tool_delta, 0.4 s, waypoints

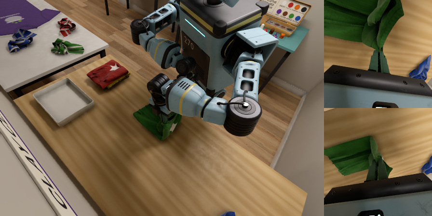R 159 668 566, 4 96 -26, 72 -21 -67, 5. L 74 668 467, 20 98 -8, 71 -20 -68, 3. Base. Camera 844, 8 78 62, 100 -10 0

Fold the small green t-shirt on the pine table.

R501514503500501498495 L501516504499501498503 B501492488
